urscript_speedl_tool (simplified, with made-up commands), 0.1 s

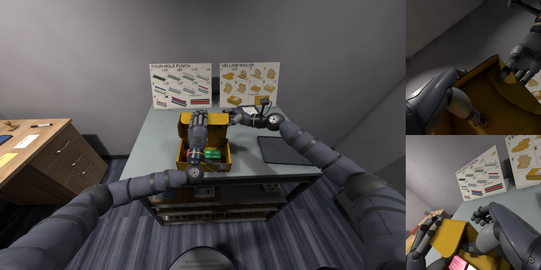R 80 386 492, -93 35 -15, -15 1 99, 54, tips 14 10 125, 21 79 126, 4 80 126, -12 80 122, -27 82 110. L 6 387 467, 10 25 96, -2 97 -25, 96, tips 15 12 123, 21 -107 124, 4 -107 125, -13 -107 122, -28 -104 102. Base. Head -2 44. Camera 1411, 0 69 72, 100 0 0

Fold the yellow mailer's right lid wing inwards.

right: speedl(in_tool([0.002, 0.044, 0.009, 0.00, 0.00, 0.00]), a=5)
right: rq_move(116)
right: set_thumb([0.000, 0.000, 0.000])
right: set_index([0.000, 0.000, 0.000])
right: set_middle([0.000, 0.000, 0.000])
right: set_ring([0.000, 0.000, 0.000])
right: set_little([0.000, 0.000, 0.000])
left: speedl(in_tool([0.000, 0.000, 0.000, 0.00, 0.00, 0.00]), a=5)
left: rq_move(19)
left: set_thumb([0.000, 0.000, 0.000])
left: set_index([0.000, 0.000, 0.000])
left: set_middle([0.000, 0.000, 0.000])
left: set_ring([0.000, 0.000, 0.000])
left: set_little([0.000, 0.000, 0.000])
set_base([0.000, 0.000, 0.00])
set_head([0.00, 0.00])
